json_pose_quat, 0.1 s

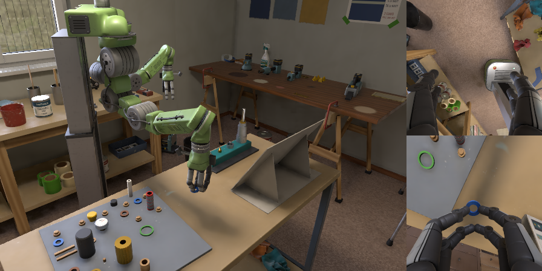R 312 -554 137, -1 -1 -100, 60 80 -1, 14, tips 18 -15 146, 18 15 146, -18 6 142, -18 -6 142. L 346 400 167, 0 0 -100, 0 -100 0, 126, tips 18 74 147, 18 -74 147, -18 -74 147, -18 74 147. Base. Camera 97 -1373 751, 24 87 -44, 97 -25 2
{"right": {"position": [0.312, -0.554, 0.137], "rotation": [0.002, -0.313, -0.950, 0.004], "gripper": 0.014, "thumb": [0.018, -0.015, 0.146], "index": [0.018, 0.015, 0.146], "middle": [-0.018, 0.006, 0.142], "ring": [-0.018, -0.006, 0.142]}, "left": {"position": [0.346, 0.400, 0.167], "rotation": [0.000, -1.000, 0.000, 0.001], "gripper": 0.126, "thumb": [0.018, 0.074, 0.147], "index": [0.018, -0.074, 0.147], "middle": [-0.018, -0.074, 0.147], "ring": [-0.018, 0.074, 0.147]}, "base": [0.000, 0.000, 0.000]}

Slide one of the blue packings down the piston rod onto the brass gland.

{"right": {"position": [0.363, -0.517, 0.159], "rotation": [0.003, -0.318, -0.948, 0.000], "gripper": 0.000, "thumb": [0.018, -0.003, 0.141], "index": [0.018, -0.003, 0.138], "middle": [-0.018, 0.000, 0.139], "ring": [-0.018, 0.001, 0.139]}, "left": {"position": [0.345, 0.400, 0.167], "rotation": [0.000, -1.000, 0.000, 0.000]}}
